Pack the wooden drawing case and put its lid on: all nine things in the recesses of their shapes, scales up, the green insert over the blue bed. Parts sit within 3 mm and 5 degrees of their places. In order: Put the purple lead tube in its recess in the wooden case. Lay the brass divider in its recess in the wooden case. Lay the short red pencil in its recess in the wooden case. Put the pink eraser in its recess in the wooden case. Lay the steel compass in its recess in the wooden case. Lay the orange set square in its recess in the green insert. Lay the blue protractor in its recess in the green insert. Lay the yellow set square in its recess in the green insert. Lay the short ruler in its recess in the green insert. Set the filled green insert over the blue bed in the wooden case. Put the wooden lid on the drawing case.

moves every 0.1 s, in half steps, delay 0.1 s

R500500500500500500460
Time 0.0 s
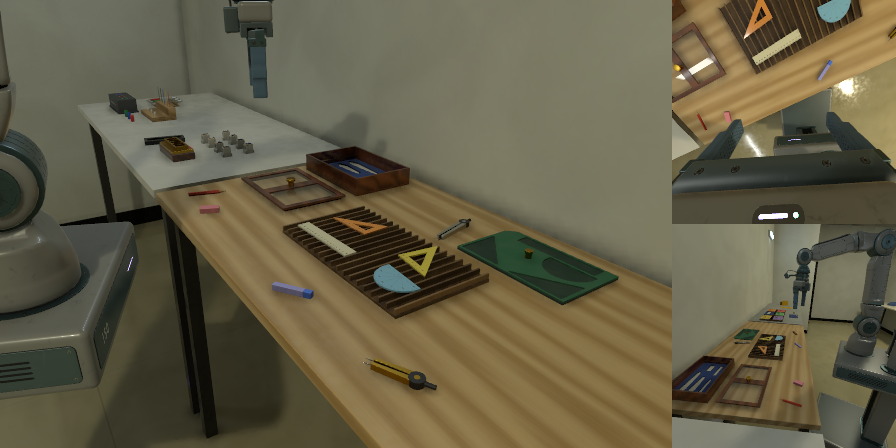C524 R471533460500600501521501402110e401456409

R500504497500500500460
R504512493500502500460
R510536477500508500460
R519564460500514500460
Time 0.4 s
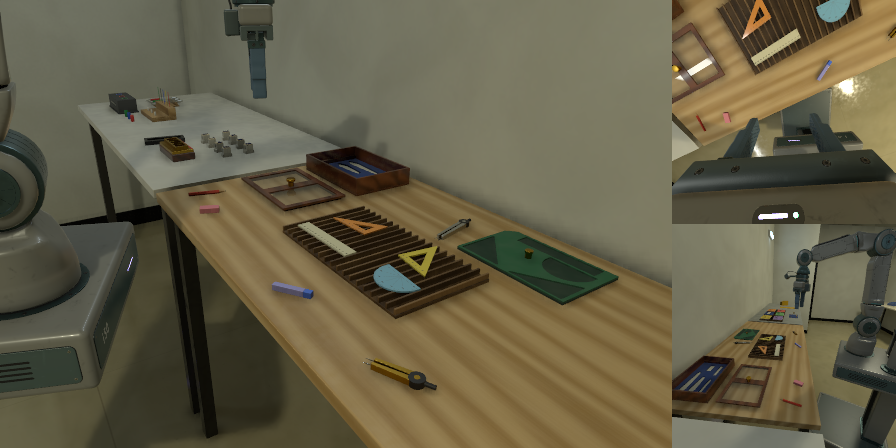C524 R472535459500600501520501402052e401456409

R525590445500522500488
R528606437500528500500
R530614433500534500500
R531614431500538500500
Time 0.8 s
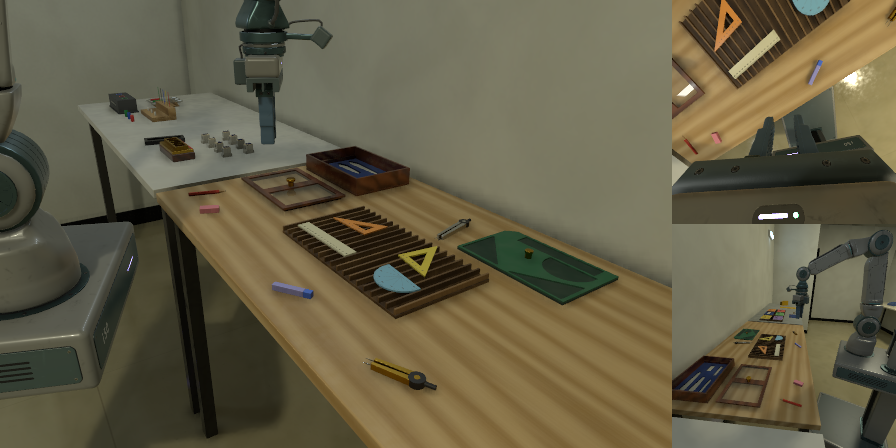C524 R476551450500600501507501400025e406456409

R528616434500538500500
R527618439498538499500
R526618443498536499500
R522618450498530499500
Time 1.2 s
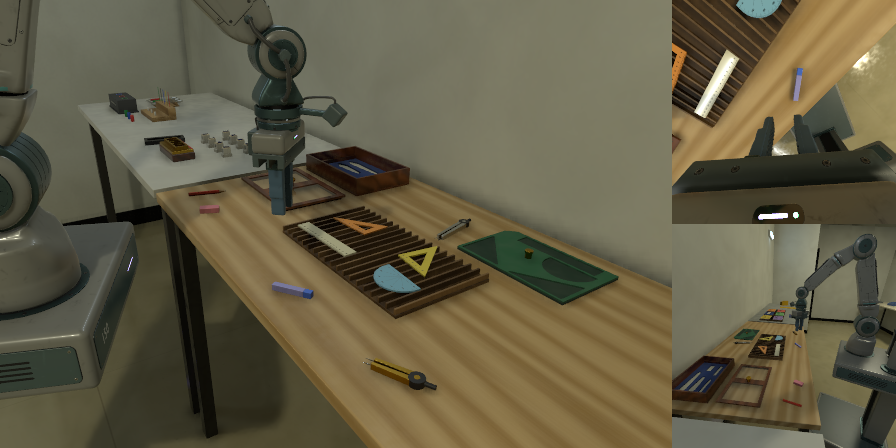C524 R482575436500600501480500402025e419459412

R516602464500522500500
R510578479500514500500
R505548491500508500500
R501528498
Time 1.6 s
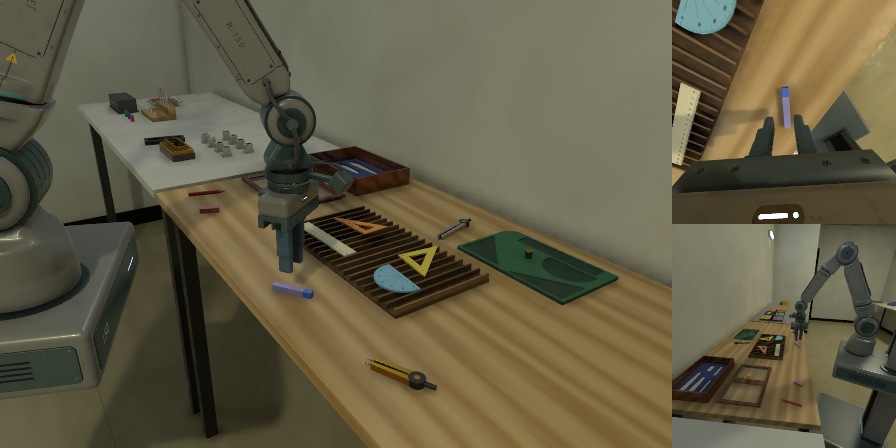C524 R486597428500600500463500407025e435465415

R500512500
hold
R500500500
hold
R500500500500500500497
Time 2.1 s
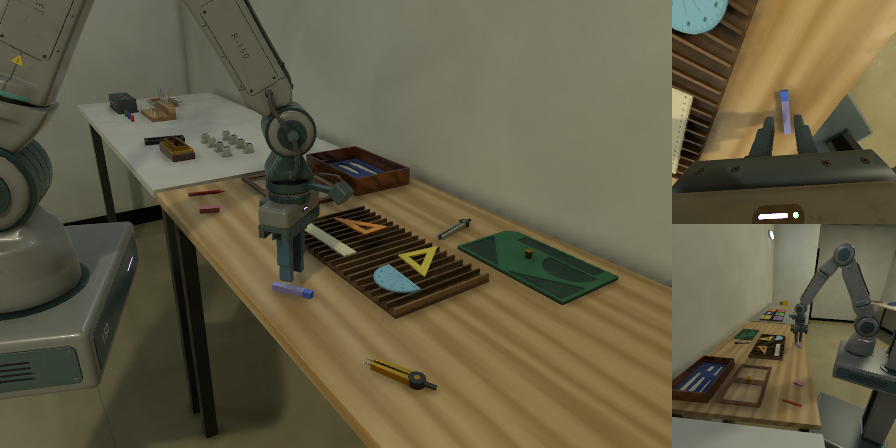C524 R486600428499600500462500407025e438467416

R498508499
R498522496500502500500
R498530496
R500528497
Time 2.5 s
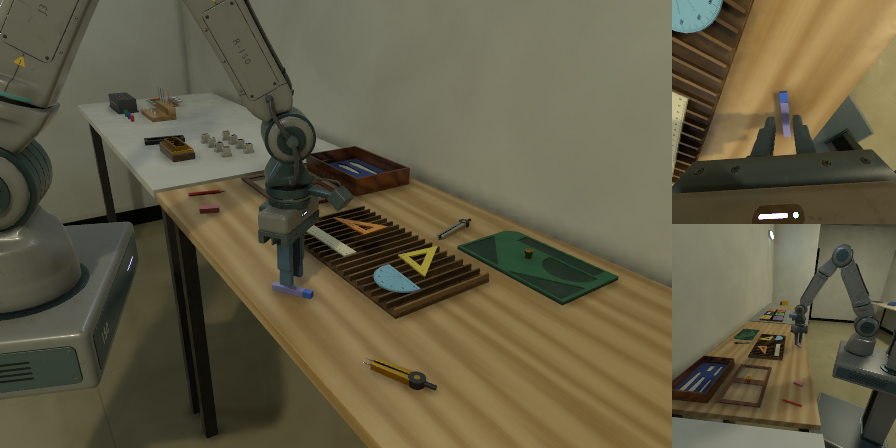C524 R485602428500600500461500408022e440468416

R498516499
R500506500
hold
hold
R500500500500500500486
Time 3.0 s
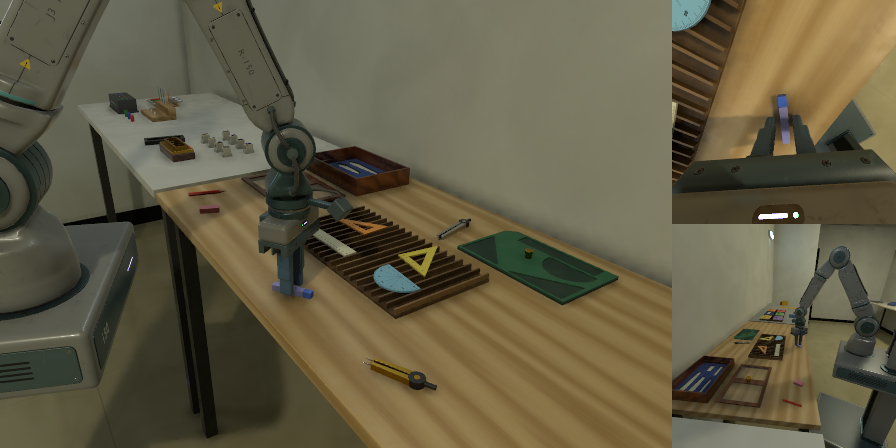C524 R485605427499600500461500408022e443470417

hold
hold
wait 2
R500496500500500500497
R500490500500500500506
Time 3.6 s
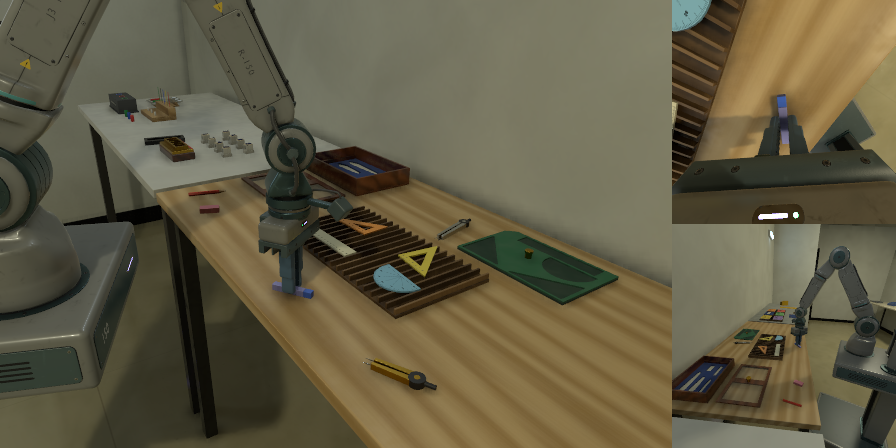C524 R485605427499600500461500408010e443470417

R500476500
R498460499
R498440499
R498424499
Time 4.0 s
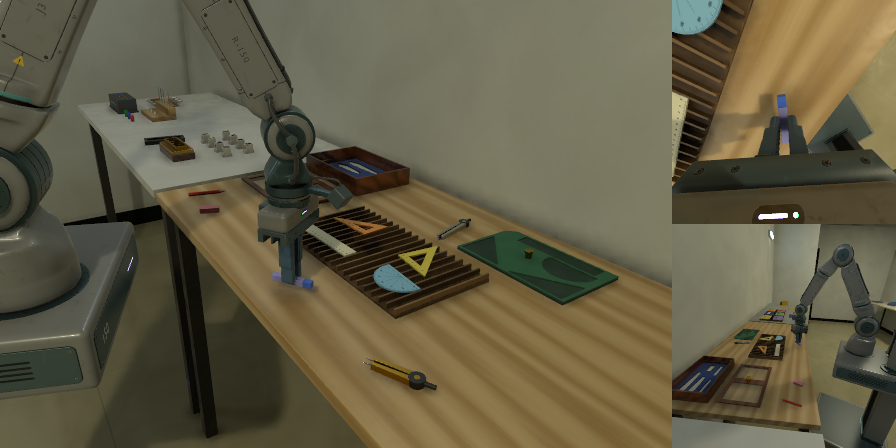C524 R485599427500600500461500408011e439468416

R500424500
R500436500
R501458498
R501474498
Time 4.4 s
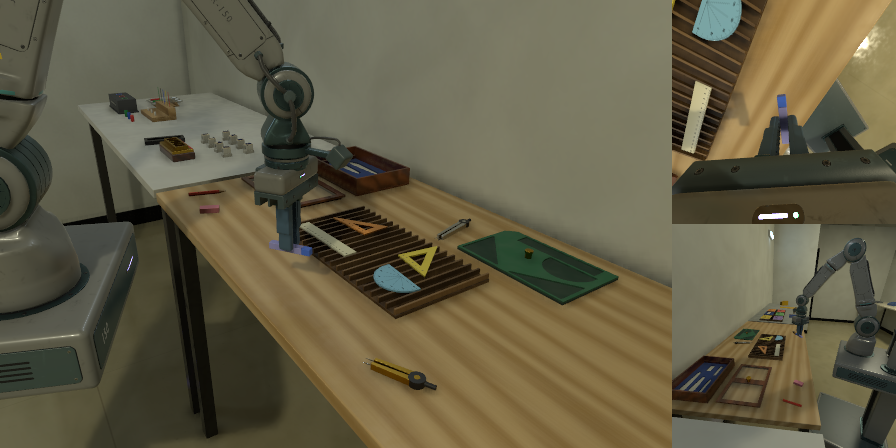C524 R485585427500600500462500408011e428462413

R500488500
hold
R500500500
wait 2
R500496500
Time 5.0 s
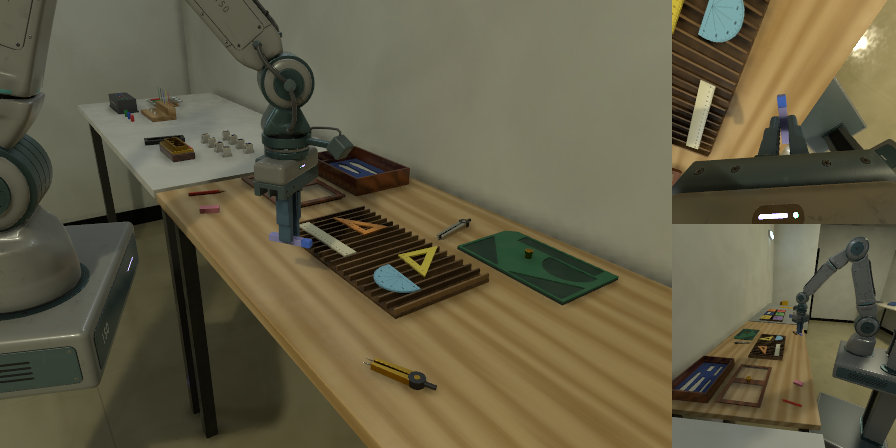C524 R485583427499600500461500408011e425461412

R500482500e498482499
R500464500e498464499
R500450500e496452499
R500446500e493452499
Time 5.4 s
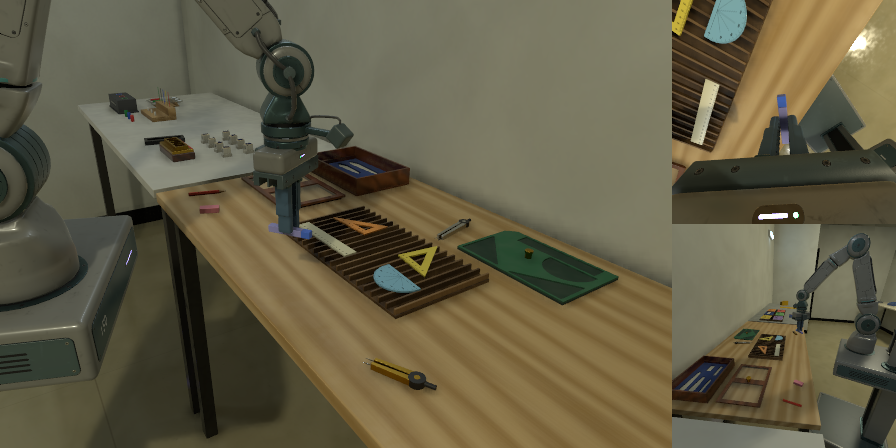C524 R485578427500600500461500408011e425458412

R500450500e494454500
R500456500e498456499
R500460500e503458500
R500460500e502456501
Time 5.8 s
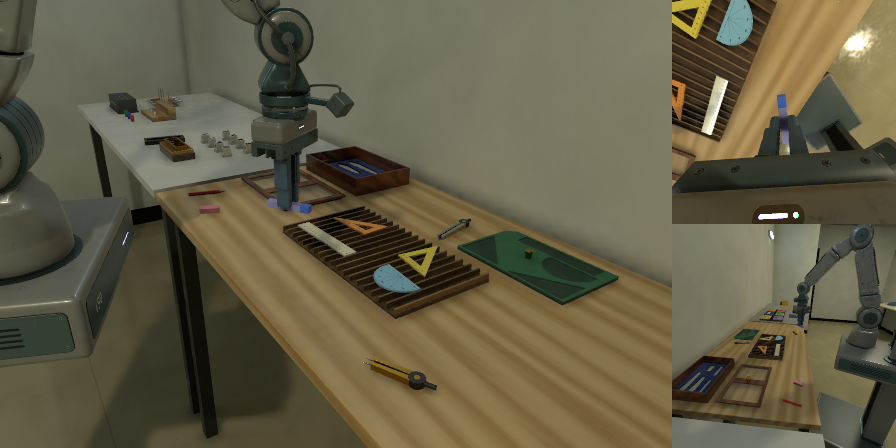C524 R485568427499600500462500408011e424448412

R500466500e506458502
R500480500e509470502
hold
hold
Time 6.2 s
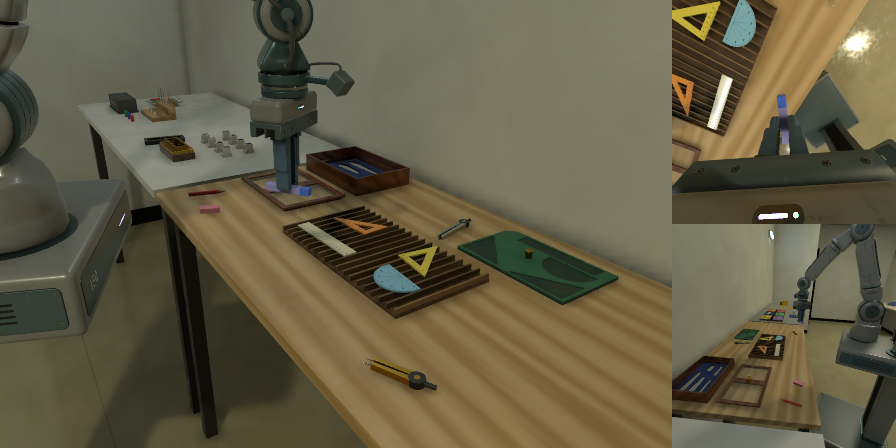C524 R485562427499600500461500408011e425441412

hold
hold
hold
B502500504
B508500515
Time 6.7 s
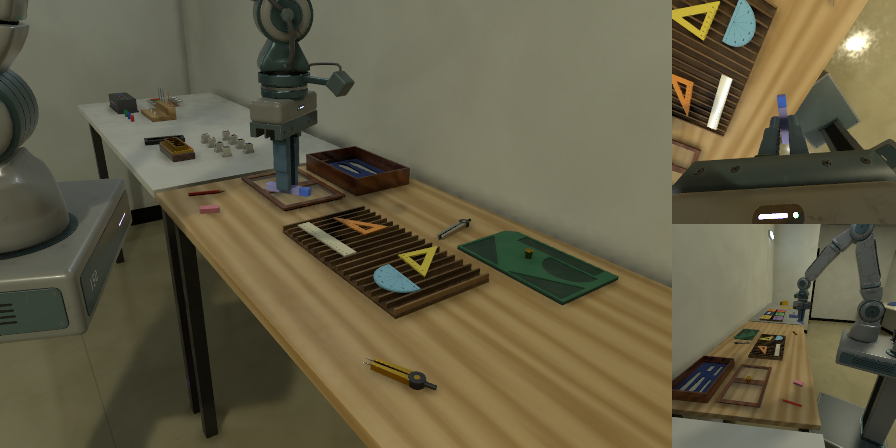C524 R485562427499600500461500408011e425440412

B516500530
B523501545
B529502556
R500500503 B535502566
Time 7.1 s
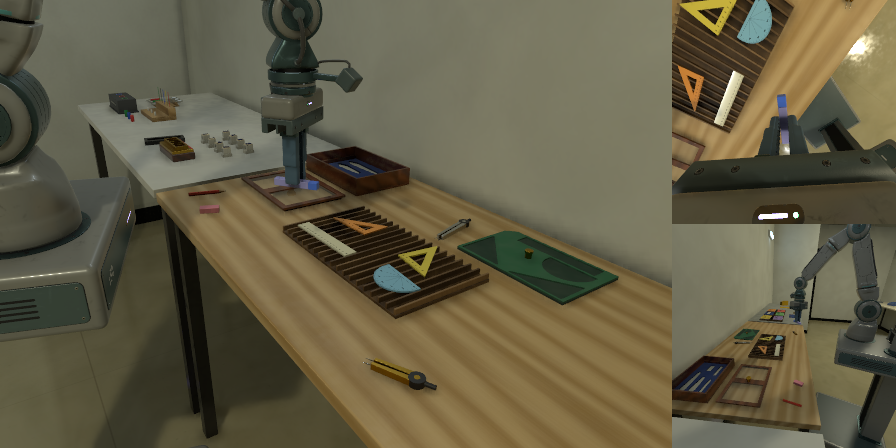C524 R488562433500600500466500406011e430440416

B539503571
B542503577
B543503580
B543503579
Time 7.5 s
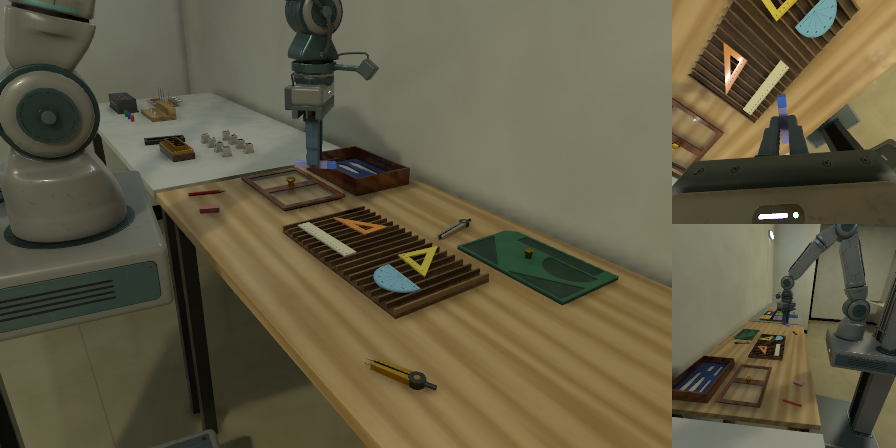C524 R494562462499600500487500401011e440440431

B541503577
B538503572
B534502564
B529502553
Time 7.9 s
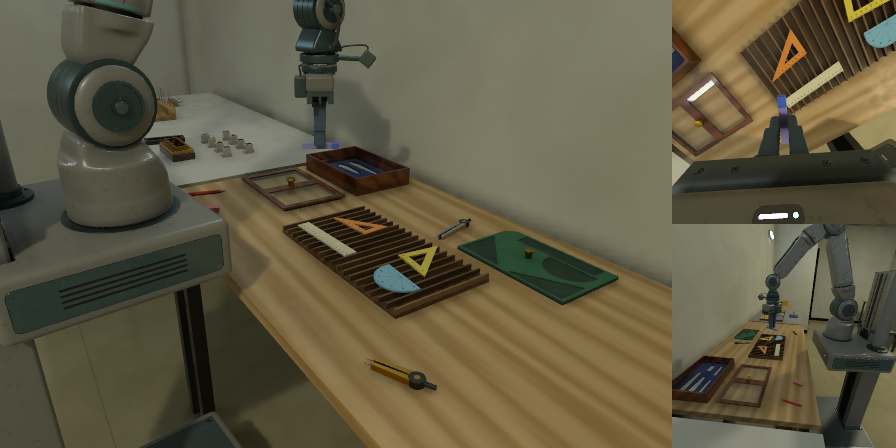C524 R494562490499600500509500400011e448440449

R498500499501500498500 B523501540
R500500497 B515501528
B507501513
R503498497
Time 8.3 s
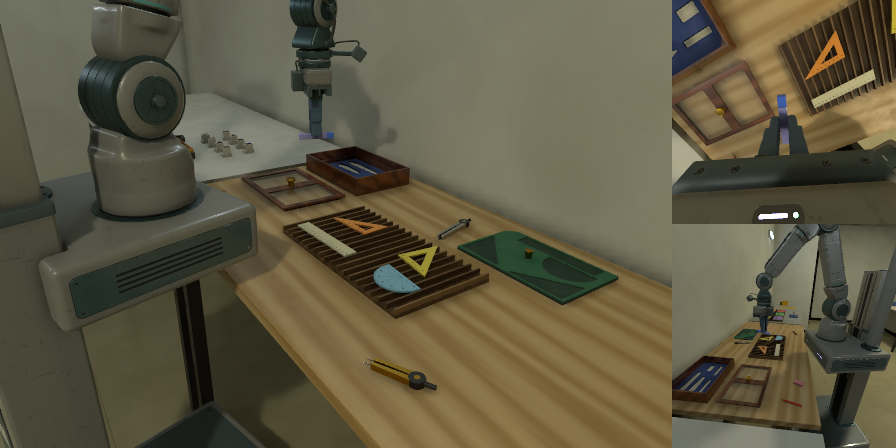C524 R491563507500600500522500402011e451440459

hold
hold
hold
R503502508500502500500 B500500500
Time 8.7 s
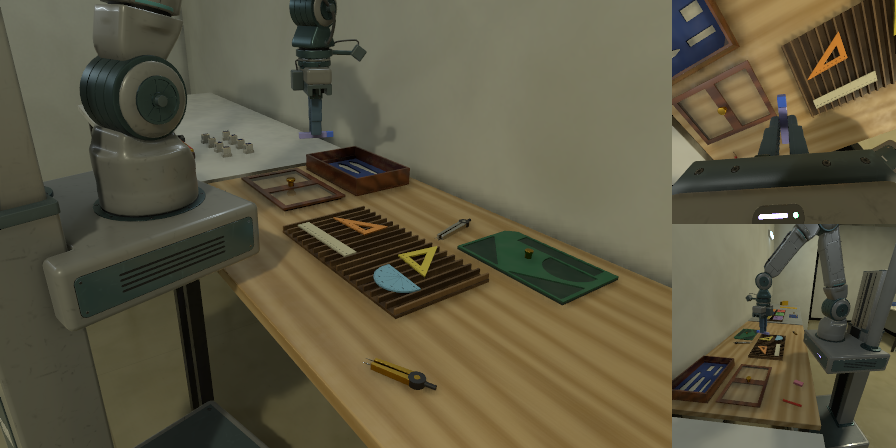C524 R491562507500600500522500403011e451440460

R508506518500506500500
R521514543500516500500
R531520565500528500500
R541528584500542500500
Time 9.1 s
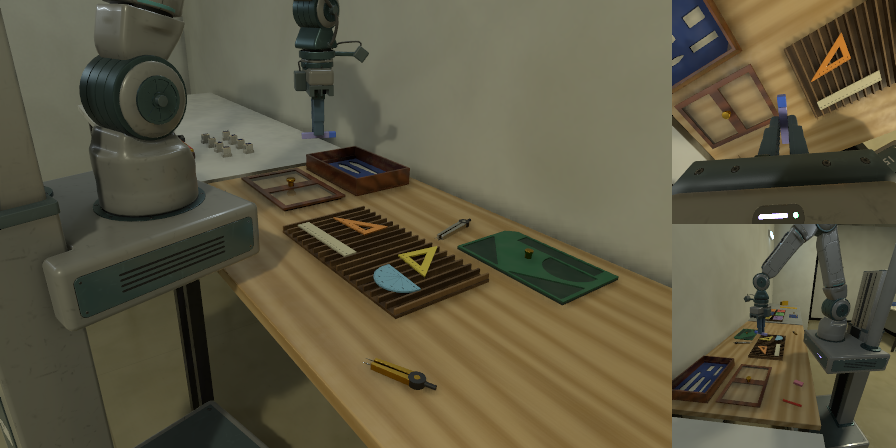C524 R493564511500600500517500402011e453442463

R546532593501552498500
R546534596501558498500
R545536595501562498500
R543542591501564498500
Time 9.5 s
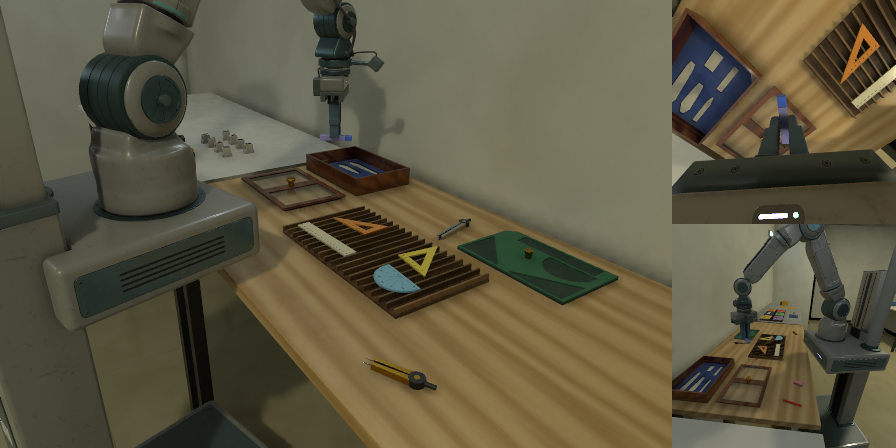C524 R502570529500600500483500401011e460451479

R541548587501564498500
R540558582501564498500
R538568575501560498500
R531580562501554498500
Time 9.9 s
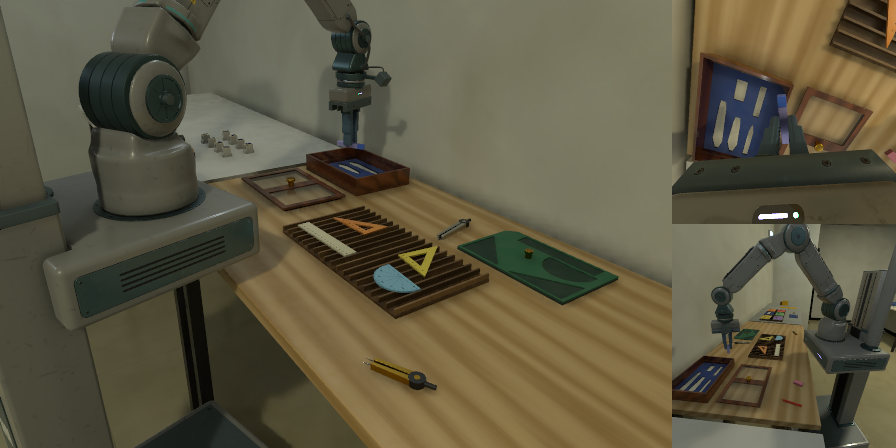C524 R509578545500600500447500415011e464465496

R523586547500546500500
R513574527500532500500
R506556511501518498500
R502532501503508500500
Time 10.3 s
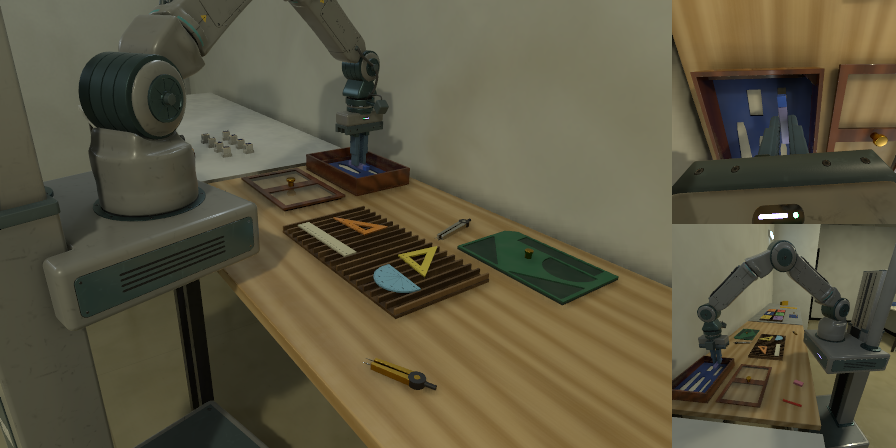C524 R515596557500600499419499441011e468481508

R500518500
R500508500
hold
hold
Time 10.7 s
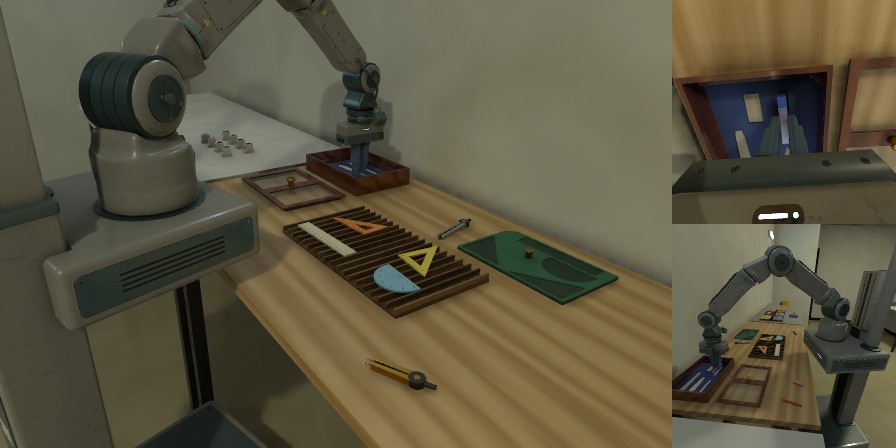C524 R515601557500600500417500444011e469484509

hold
R501510498500502500500
R501518496
R501520496
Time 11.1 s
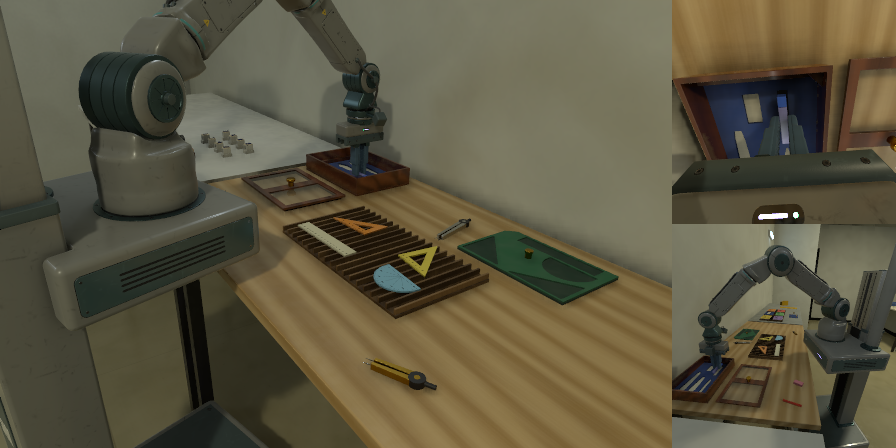C524 R515601557500600500417500445011e469484509

R500514497
R500508500
hold
hold
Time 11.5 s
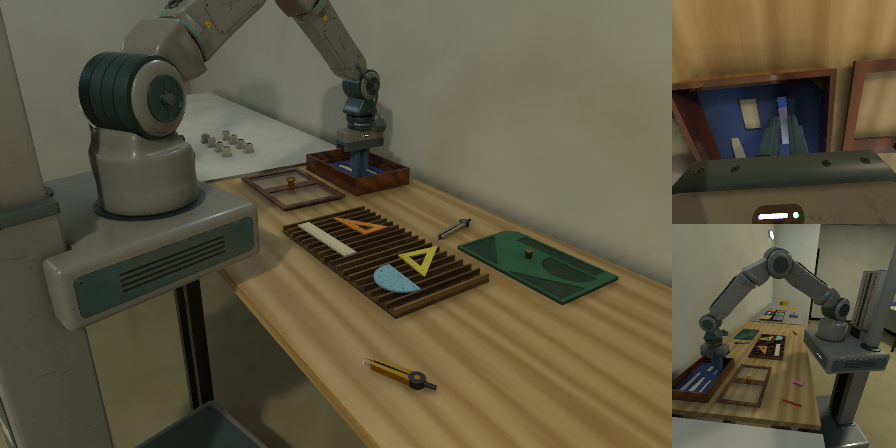C524 R515604556500600500416500445011e470486510

hold
R500502500500500500510
R500502500500500500506
hold
hold
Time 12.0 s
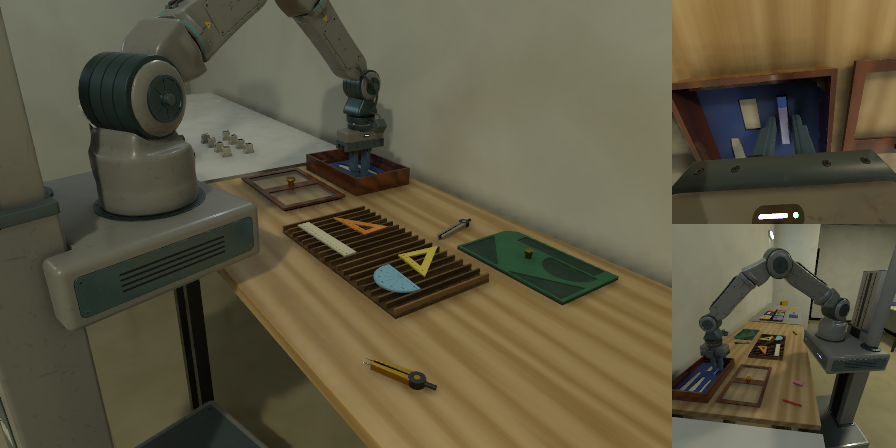C524 R515605557500600500416500445021e470486510

R500494500
R500488500
R500472494
R499450483
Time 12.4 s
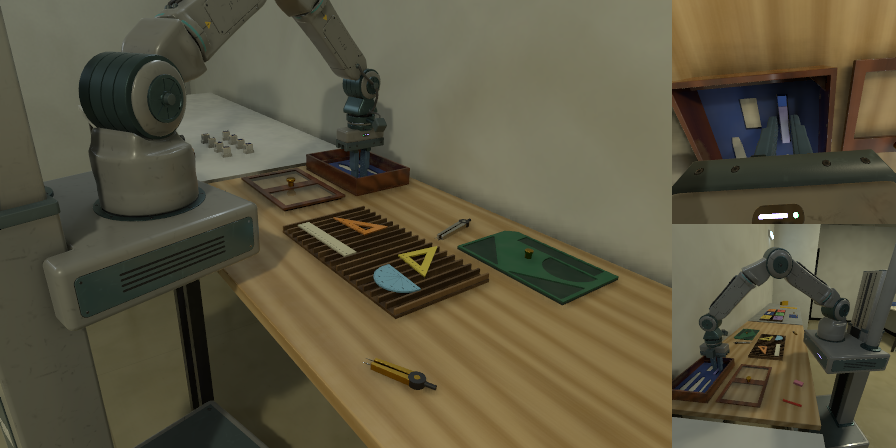C524 R515604557500600500416500445017e469486510

R501438456500496500500
R504444416500494500500
R508464385500494500500
R507482371500492500500
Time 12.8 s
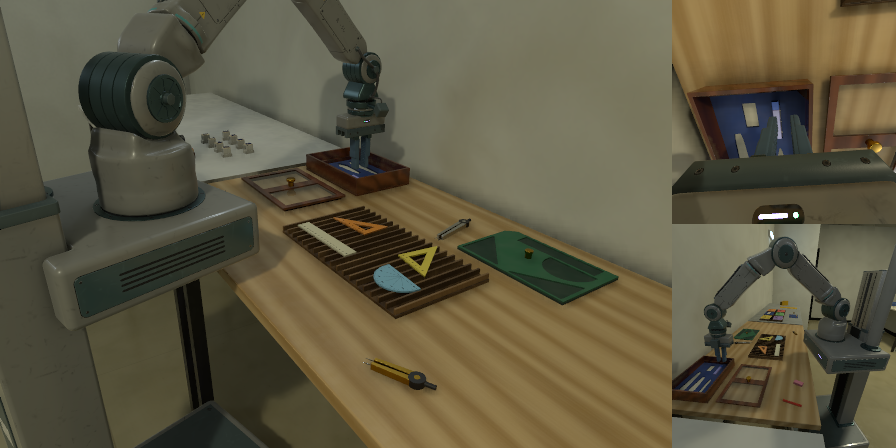C524 R515593548500600500418500443017e468475503

R504496368500492500500
R505500366499492502500
R507500368499490502500
R507500368499490502500
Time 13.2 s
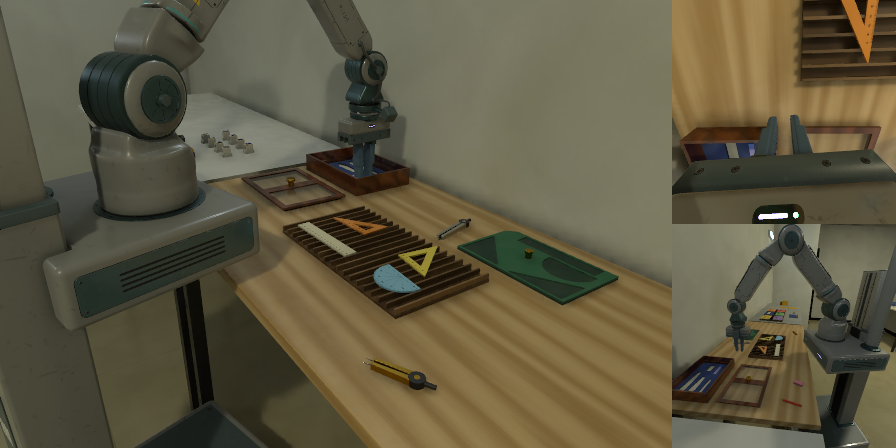C524 R517591521500600501421500439017e471463490

R505500369500490500500
R507500368500490500500
R507500368500488500500
R505500366499488502500
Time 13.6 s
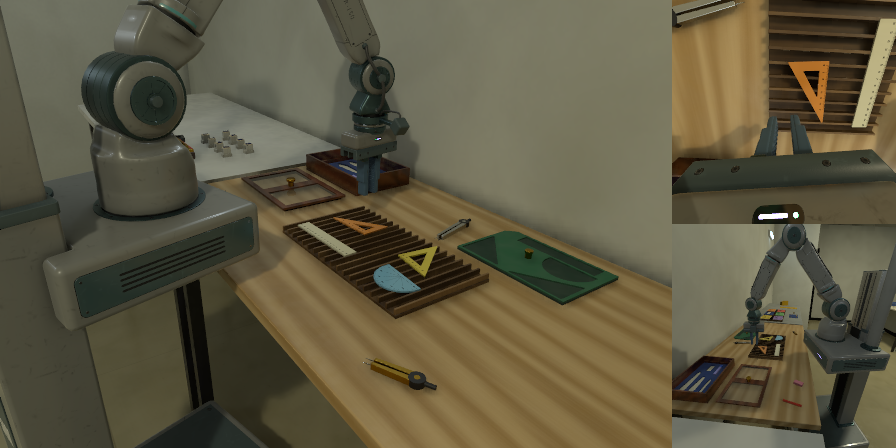C524 R518591494500600501425501433017e476457475

R505500366497488500500
R507500368500488500500
R505502369500488500500e524488412
R507500368500490500500
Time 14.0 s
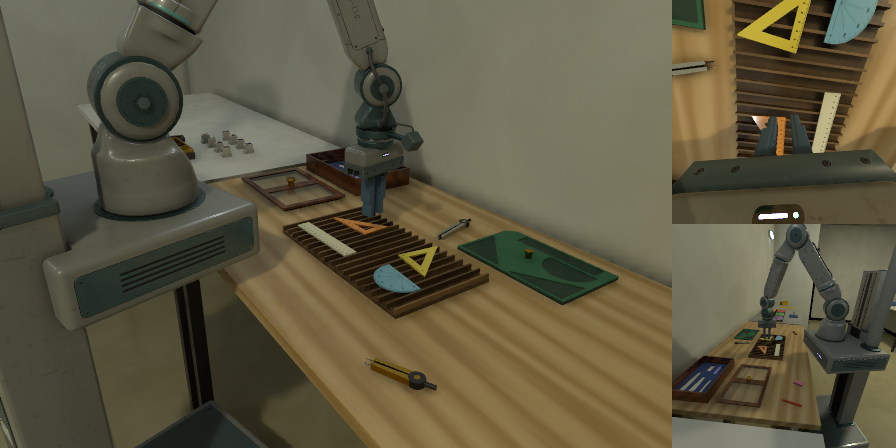C524 R519591467500600500432500427017e481453459

R507500368500490500500
R507500368499490502500
R505500366497488500500
R507500368498488499500
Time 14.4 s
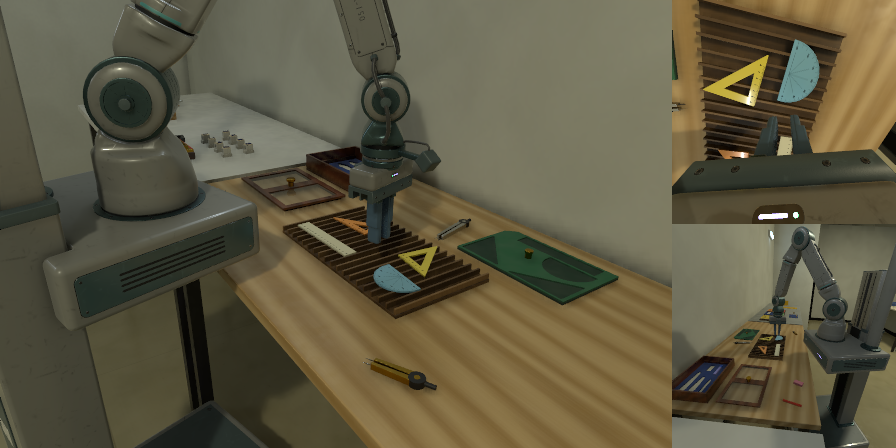C524 R521591440500600501437500422017e485452441

R507500368500490500500
R507500368500492500500
R505500366499492502500
R504500368500492500500
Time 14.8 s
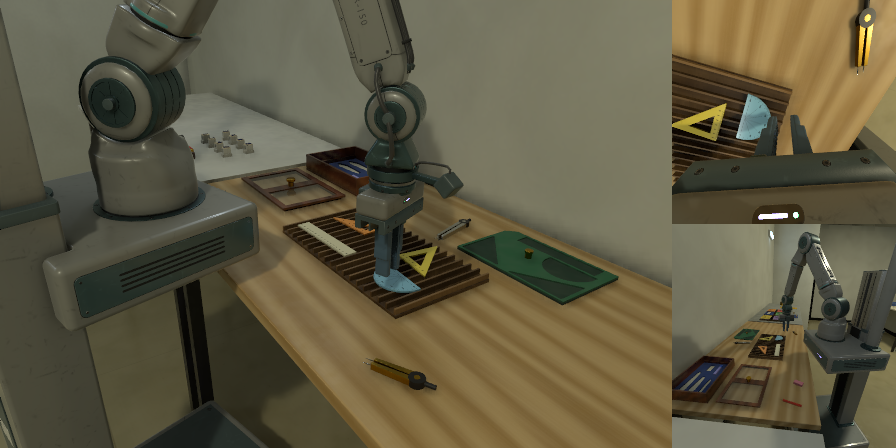C524 R522591413500600500443500418017e485453424

R505506369500492500500
R506516375498494499500
R505528400497494500500
R503538436
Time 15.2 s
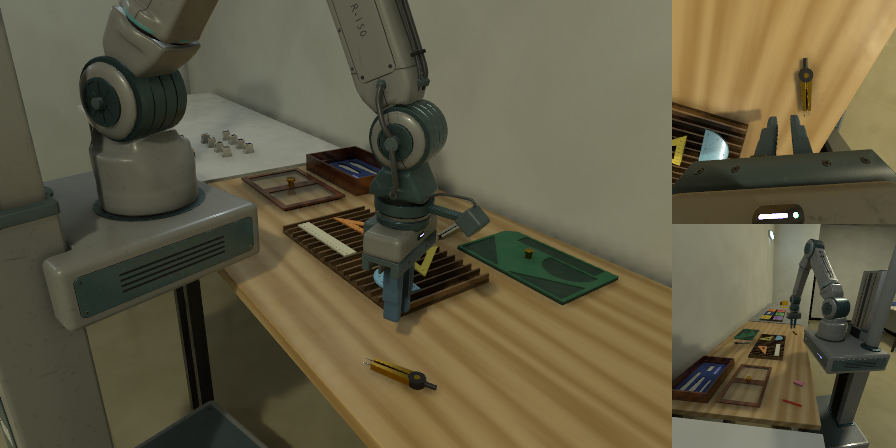C524 R523592387500600501448500415017e485457408

R502538470500498500500
R502526491
R500514500
hold
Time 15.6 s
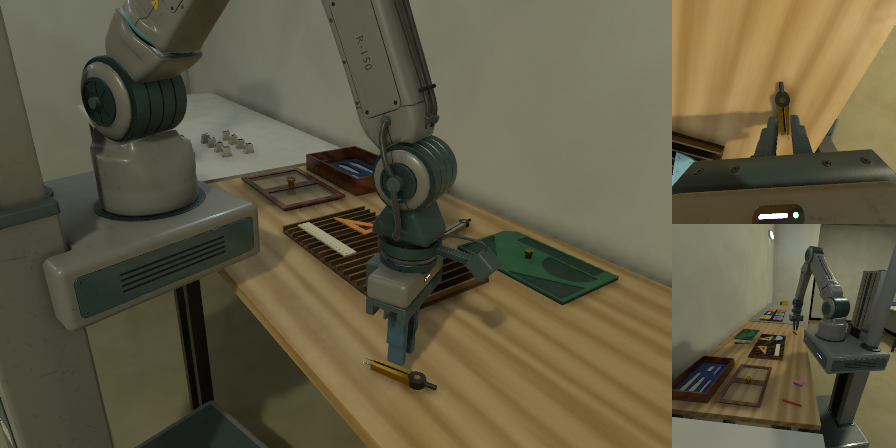C524 R524599378500600500450500414017e489463400

hold
hold
R500502500500500500512
R500508500
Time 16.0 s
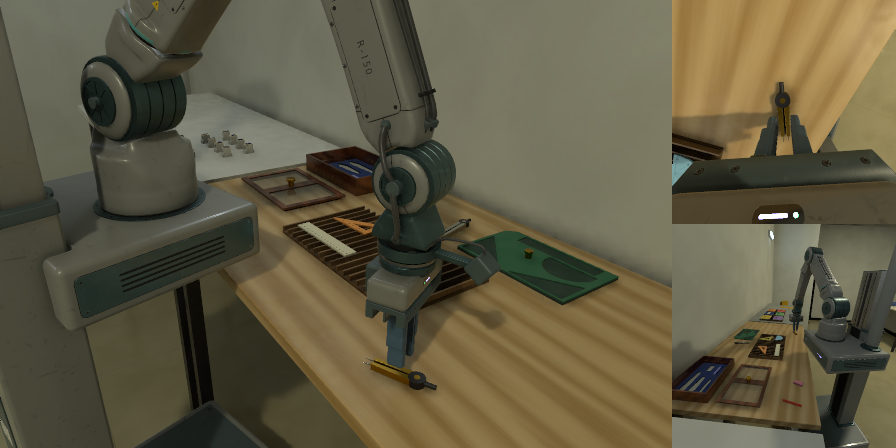C524 R524600378500600500450500414017e489463400

R501516498500502500500
R503522500
R503524500500502500500
R500522500
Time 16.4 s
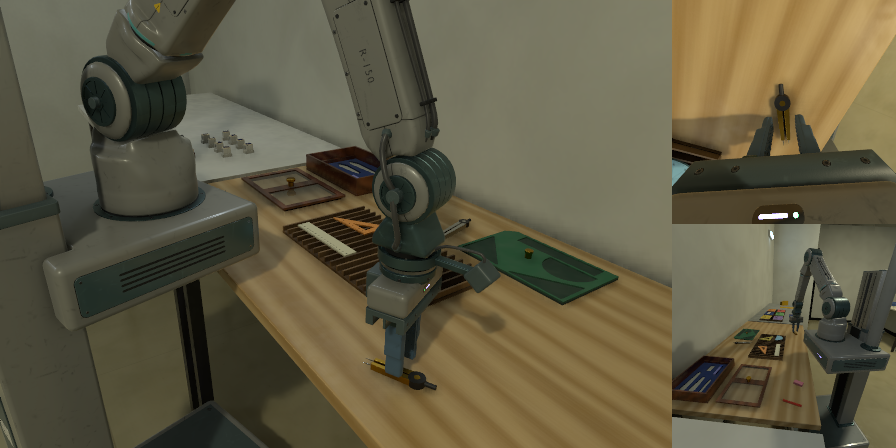C524 R524603378500600500449500414029e491465399

hold
R500504500
hold
R500500500
R500500500500500500484
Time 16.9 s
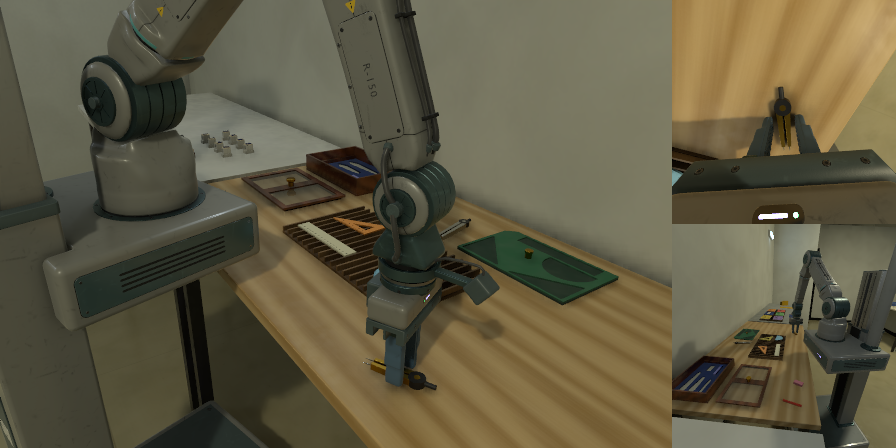C524 R524606378500600500448500414029e492467398

hold
hold
hold
R500498500
R500492500500500500496
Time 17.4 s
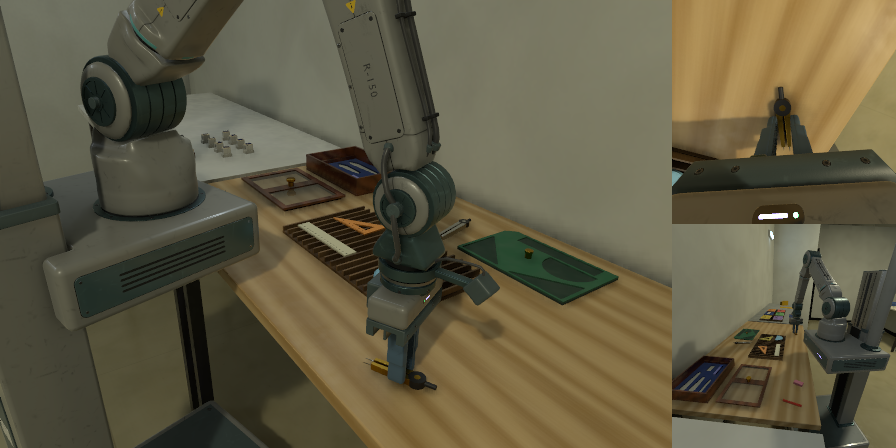C524 R524606378500600500448500414017e492467398

R499482502
R498460509500494500500e474470512
R498438520500488500500e462456522
R496430553500480500500
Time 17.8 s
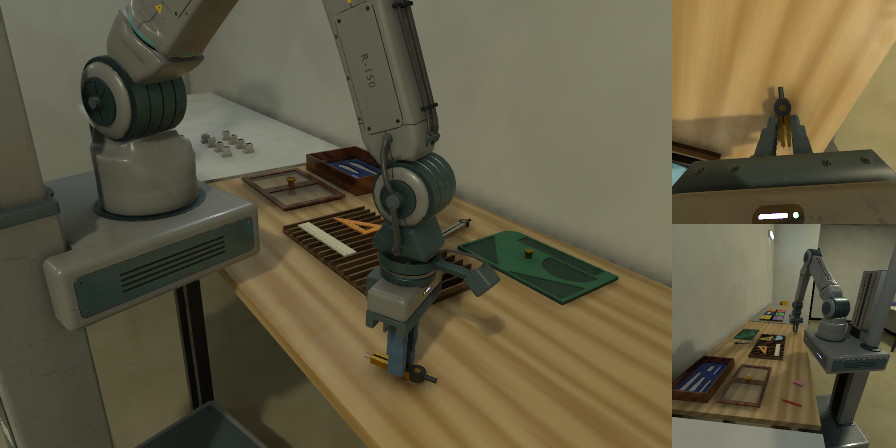C524 R524602378500600500450500414017e490464400

R492438588500472500500
R491462617500466500500
R491484625500462500500
R492498628502460501500
